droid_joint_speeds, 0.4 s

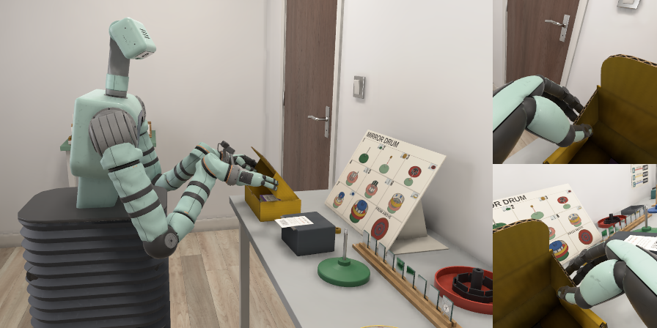R joints 25 11 -36 122 -7 -98 147, 517 -76 118, 77 44 -47, 53 -85 7, 15, tips 14 26 105, 21 55 106, 4 52 104. L joints 20 13 -31 127 -8 -97 144, 508 123 117, 80 -38 -47, -46 -88 -7, 16, tips 13 -25 104, 18 -54 105, 4 -52 105. Torso joints 210. Base. Camera 215 -1356 515, 17 96 -24, 99 -17 0

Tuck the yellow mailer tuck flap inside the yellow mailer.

[-0.07, 0.02, -0.05, 0.12, -0.01, -0.08, 0.03, 0.75, 0.000, 0.000, 0.000, -0.005, -0.009, 0.001, 0.000, 0.000, 0.000, -0.07, 0.02, -0.05, 0.11, -0.02, -0.06, 0.02, 0.74, 0.000, 0.000, 0.000, -0.001, 0.006, 0.000, 0.000, 0.000, 0.000, 0.000, 0.000, 0.000, 0.000]
